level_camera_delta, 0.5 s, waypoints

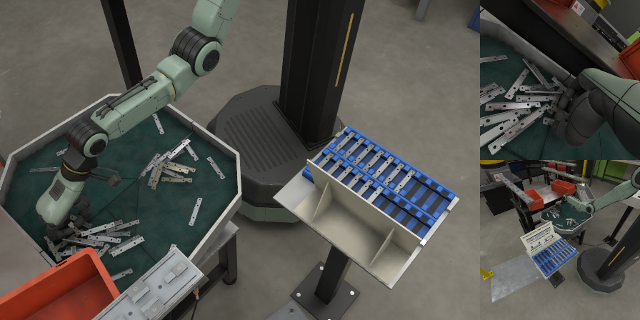R -419 1010 511, -2 100 -3, -69 -4 -72, 0, tips 22 42 128, 25 67 130, 8 52 89, -13 48 79. Base. Camera 1010, -1 81 58, 100 1 0

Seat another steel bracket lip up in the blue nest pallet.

R496490499t501506497i501495498m500500492r500500494 B500500500
